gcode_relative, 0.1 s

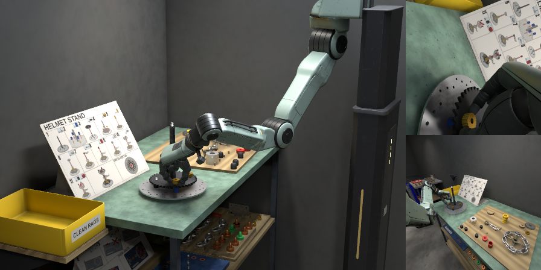R 417 549 65, 17 -39 -91, 95 33 3, 13, tips 20 34 148, 21 77 149, 8 54 76, -14 51 67. Camera -607 2163 763, 48 -84 -27, -87 -49 0

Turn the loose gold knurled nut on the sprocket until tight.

G91 G1 X-0.7 Y-0.5 Z-0.3 A0.0 B0.0 C8.3 S12.0
